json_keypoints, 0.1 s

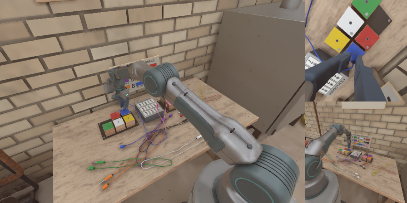R 784 116 115, 4 1 -100, 94 34 5, 16. Base. Camera 45 324 760, 66 -40 -64, -54 -84 -3
{"arm": {"points": [778.7, 114.4, 234.9, 767.0, 109.6, 114.2, 801.0, 122.1, 115.9]}, "base": [0.0, 0.0, 0.000]}

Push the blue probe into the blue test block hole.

{"arm": {"points": [778.6, 114.6, 234.4, 774.2, 112.5, 114.1, 793.3, 119.3, 115.0]}}
